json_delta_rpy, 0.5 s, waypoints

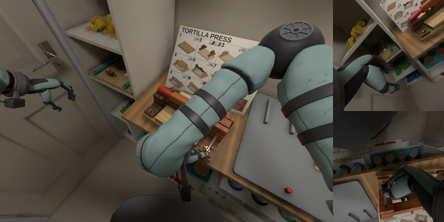R 283 -106 113, 19 -92 -35, 31 40 -86, 3, tips 12 29 104, 13 52 105, 5 38 53. L 429 345 177, 0 0 -100, -94 34 0, 38, tips 13 -14 104, 20 -64 105, 5 -65 105. Base. Camera 140 3 508, 61 1 -79, 1 -100 0

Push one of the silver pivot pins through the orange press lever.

{"right": {"position": {"x": 4.8, "y": -2.8, "z": 0.1}, "rotation": {"roll": -0.6, "pitch": -0.4, "yaw": 0.5}, "grip": 0.00, "thumb": {"thumb_x": 1.5, "thumb_y": 14.0, "thumb_z": -5.0}, "index": {"index_x": 2.2, "index_y": -13.1, "index_z": -4.6}, "middle": {"middle_x": 0.0, "middle_y": 0.1, "middle_z": 0.0}}, "left": {"position": {"x": 0.4, "y": -0.1, "z": 0.0}, "rotation": {"roll": 0.1, "pitch": 0.0, "yaw": 0.0}, "grip": 0.48, "thumb": {"thumb_x": 0.2, "thumb_y": 0.6, "thumb_z": 0.0}, "middle": {"middle_x": -0.3, "middle_y": -0.3, "middle_z": 0.0}}, "base": {"forward": -0.1, "left": -0.1, "turn_left": 0.0}}
